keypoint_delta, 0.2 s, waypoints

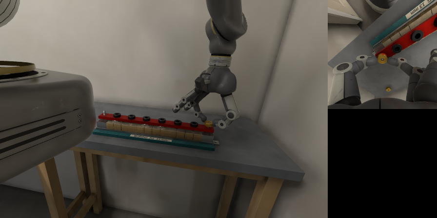R 158 194 438, 0 100 0, -67 0 74, 23, tips 0 -24 158, 30 124 157, 0 22 161, -30 122 159. Base. Camera 268, 2 33 94, 100 -5 0

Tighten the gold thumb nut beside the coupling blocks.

R501500500494500503504500498t500500499i500494505m500496497r500497502 B500500500
